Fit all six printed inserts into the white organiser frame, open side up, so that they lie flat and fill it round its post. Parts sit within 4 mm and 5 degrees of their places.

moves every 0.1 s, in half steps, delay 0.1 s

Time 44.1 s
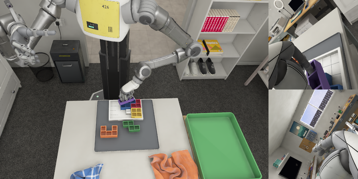C552 R431600379596486478478504403104t509490633i525612635m507613635r489613631e356680447 L502748428501598479589508545019t515473634i516425635m507451568r489453560e602683485

L456500506502538500500t500484496
L458502506500536500500t500484496
L461506508500534502500t500484496
L470508505502526502500t500484496
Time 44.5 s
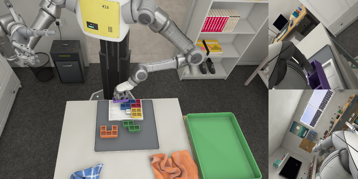C552 R431600379596486478478504403104t509490633i525612635m507613635r489613631e356680447 L493749429496598480598508520019t515473634i517425635m507451568r489453560e601682468

L482510504502516502500t500484496
Lt500484496
L496502502500502500500t500484496
Lt500484496
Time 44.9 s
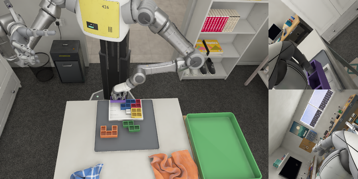C552 R431600379596486478478504402104t509490633i525612635m507613635r489613631e356680447 L490751430493598481599509510019t515473634i517425635m507451568r489453560e600681460

Lt500484496
Lt500484496
L498504500500498498500t500484496
L498510500t499484496
L498516500500498498500t499484496
